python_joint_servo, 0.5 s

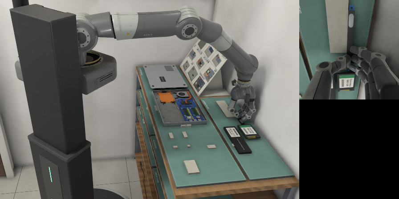R joints 49 79 18 51 -39 55 2, 620 -489 38, 7 -7 -100, 69 -72 10, 1, tips 0 -8 173, 30 11 176, 0 17 178, -30 11 175. Torso joints 924. Base. Camera -670 -773 837, 72 46 -51, 56 -83 5
arm.servo_j([0.853, 1.384, 0.314, 0.894, -0.681, 0.952, 0.033])
arm.gripper.move(0.001)
arm.move_thumb(0.000, -0.008, 0.173)
arm.move_index(0.030, 0.011, 0.176)
arm.move_middle(0.000, 0.017, 0.178)
arm.move_ring(-0.030, 0.011, 0.175)
torso.move(0.924)
base.move(0.000, 0.000, 0.000)

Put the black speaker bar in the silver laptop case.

arm.servo_j([0.858, 1.342, 0.312, 0.938, -0.677, 0.950, 0.040])
arm.gripper.move(0.000)
arm.move_thumb(0.000, 0.002, 0.169)
arm.move_index(0.030, 0.005, 0.173)
arm.move_ring(-0.030, 0.005, 0.173)
